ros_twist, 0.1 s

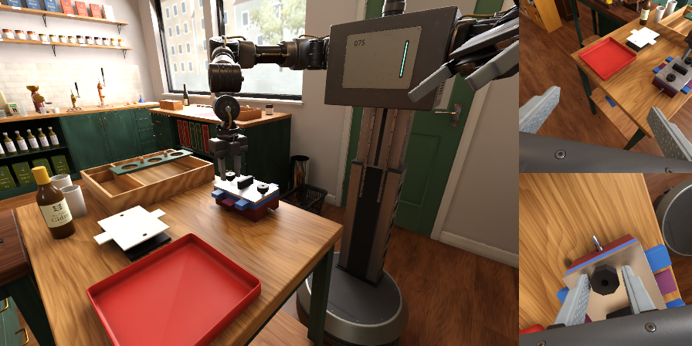R 562 -256 93, 0 0 -100, -98 21 0, 41. L 532 231 360, 64 -50 -58, -72 -66 -22, 110. Camera 1011 280 382, -68 -62 -38, -67 74 -2

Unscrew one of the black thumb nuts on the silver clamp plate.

right_twist: {linear: {x: 0.001, y: 0.005, z: -0.001}, angular: {x: 0.00, y: 0.00, z: -2.07}}
right_gripper: {position: 0.041}
left_twist: {linear: {x: 0.000, y: 0.000, z: 0.000}, angular: {x: 0.00, y: 0.00, z: 0.00}}
left_gripper: {position: 0.110}
